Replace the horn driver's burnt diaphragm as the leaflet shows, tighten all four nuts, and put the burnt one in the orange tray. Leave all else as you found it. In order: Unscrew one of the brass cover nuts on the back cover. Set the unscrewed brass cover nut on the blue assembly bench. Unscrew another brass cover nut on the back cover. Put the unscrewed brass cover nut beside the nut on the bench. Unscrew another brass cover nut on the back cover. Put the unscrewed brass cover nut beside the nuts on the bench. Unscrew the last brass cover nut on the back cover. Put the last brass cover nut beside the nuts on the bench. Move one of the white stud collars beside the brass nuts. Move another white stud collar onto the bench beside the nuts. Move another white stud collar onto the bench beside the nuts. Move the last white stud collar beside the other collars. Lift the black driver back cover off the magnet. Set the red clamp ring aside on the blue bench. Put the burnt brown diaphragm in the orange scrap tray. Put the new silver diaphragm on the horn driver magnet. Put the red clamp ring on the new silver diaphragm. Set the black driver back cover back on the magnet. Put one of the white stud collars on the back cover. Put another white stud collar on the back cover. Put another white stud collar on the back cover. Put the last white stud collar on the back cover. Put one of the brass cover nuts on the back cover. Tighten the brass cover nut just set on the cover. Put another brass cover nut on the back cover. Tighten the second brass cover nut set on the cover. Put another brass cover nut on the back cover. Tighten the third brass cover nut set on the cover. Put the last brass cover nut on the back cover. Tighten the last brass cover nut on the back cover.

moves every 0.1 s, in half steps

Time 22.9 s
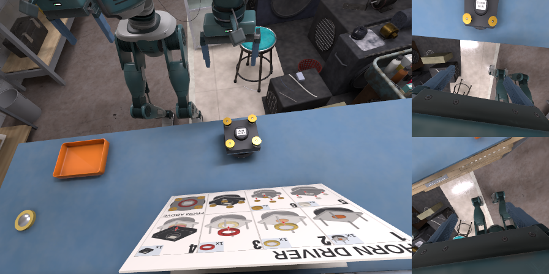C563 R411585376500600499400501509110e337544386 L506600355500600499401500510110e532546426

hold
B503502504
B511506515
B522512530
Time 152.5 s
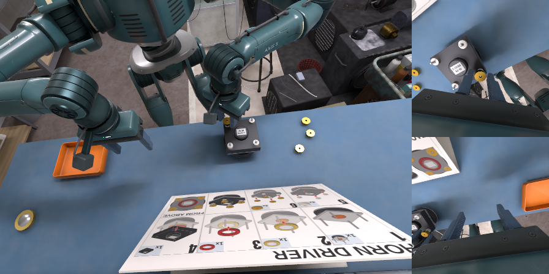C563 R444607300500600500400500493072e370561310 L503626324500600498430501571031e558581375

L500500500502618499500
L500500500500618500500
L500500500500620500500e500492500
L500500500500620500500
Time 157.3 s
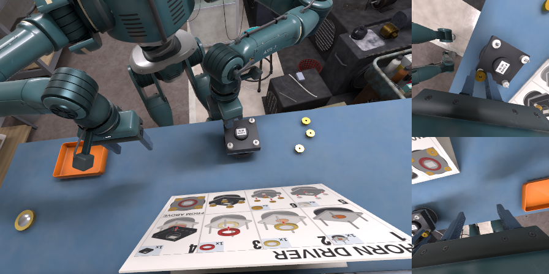C563 R444607299500600500400500493072e370560310 L503626325500600499528499404022e557585375

L498500501500502500509
hold
hold
L502500499500504500500
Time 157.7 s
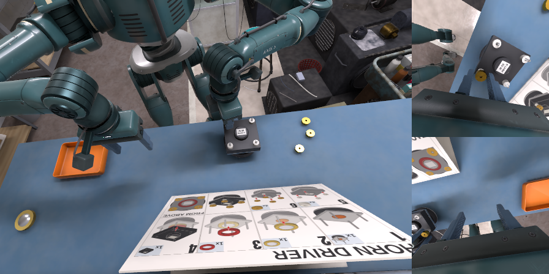C563 R444607299500600500400500493072e370560310 L502626325500600499527499404031e557585375

L502500499500540500500
L500500500500586500500
L500500500500612500500
L500500500500618500500
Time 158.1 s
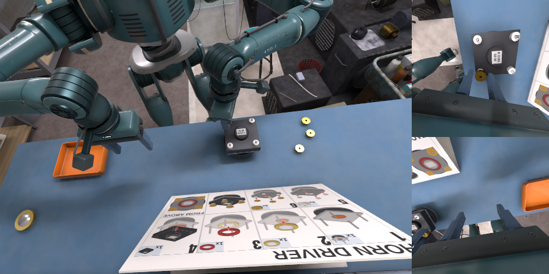C563 R444607299500600500400500493072e370560310 L502626325500600499464499407031e557584375

L500500500500618500500e504486502
L500500500502620499500
L500500500502618499500
L500502500500620500500
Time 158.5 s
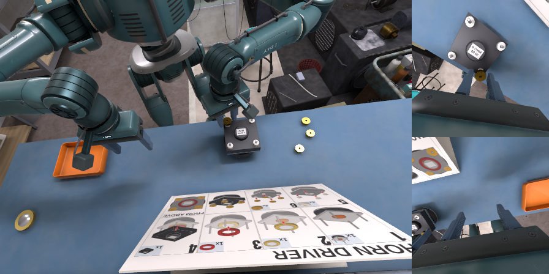C563 R444607299500600500400500493072e370560310 L502626325500600499405500468031e557582375

L500500500500620500500
L500500500499620498500
L500500500499618498500
L500500500502618499500e503486500
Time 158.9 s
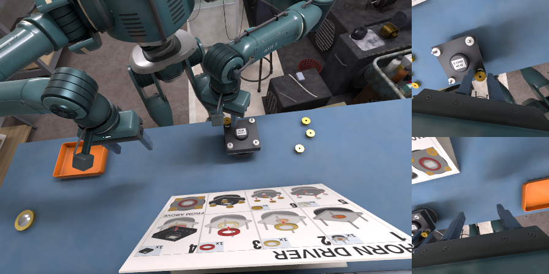C563 R444607299500600500400500493072e370560310 L502626325500600498416501555031e558582375

L500500500502618499500
L500498500500618500500
L500500500500620500500
L502500499500618500500
